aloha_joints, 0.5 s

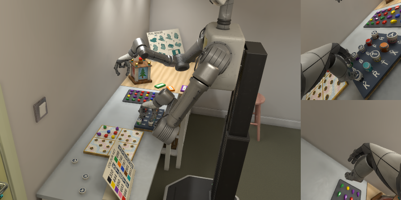R joints 24 37 -24 114 23 -86 40, 637 -280 252, 0 0 -100, 100 0 0, 39, tips 14 23 134, 25 78 135, 7 78 136, -11 44 71. L joints 27 22 -85 111 -12 -78 78, 413 -49 75, 7 -3 -100, -94 35 -7, 37, tips 15 -25 133, 26 -79 136, 7 -78 136, -11 -43 71. Torso joints 877. Base. Camera 159 1407 990, 14 -87 -47, -98 -19 4
[0.470, 0.390, -1.486, 1.937, -0.215, -1.359, 1.354, 0.36, 0.015, -0.025, 0.133, 0.026, -0.079, 0.136, 0.007, -0.078, 0.136, -0.011, -0.043, 0.071, 0.424, 0.641, -0.417, 1.988, 0.406, -1.501, 0.690, 0.38, 0.014, 0.023, 0.134, 0.025, 0.078, 0.135, 0.007, 0.078, 0.136, -0.011, 0.044, 0.071, 0.877, 0.000, 0.000, 0.000]

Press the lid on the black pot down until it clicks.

[0.463, 0.391, -1.487, 1.944, -0.237, -1.368, 1.354, 0.40, 0.014, -0.021, 0.135, 0.026, -0.079, 0.136, 0.007, -0.078, 0.136, -0.011, -0.044, 0.072, 0.427, 0.642, -0.416, 1.991, 0.408, -1.505, 0.690, 0.38, 0.014, 0.023, 0.134, 0.025, 0.078, 0.135, 0.007, 0.079, 0.136, -0.011, 0.044, 0.071, 0.876, 0.000, 0.000, 0.000]
